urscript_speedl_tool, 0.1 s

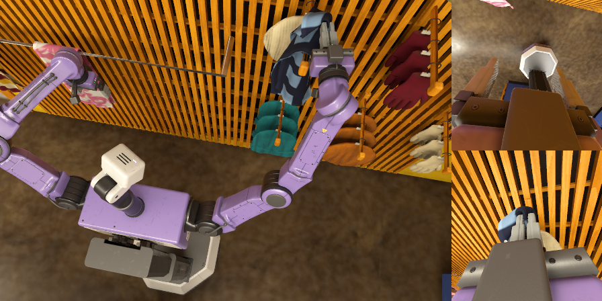R 242 749 575, 0 2 100, 100 0 0, 7. L -487 1143 622, 2 100 8, 98 0 -19, 94. Camera 2361, -1 94 33, 100 1 0

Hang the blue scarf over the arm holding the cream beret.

speedl(in_tool([-0.170, 0.129, -0.021, -0.05, -0.58, 0.00]), a=5) # right
rq_move(239) # right
speedl(in_tool([0.000, 0.000, 0.000, 0.00, 0.00, 0.00]), a=5) # left
rq_move(0) # left
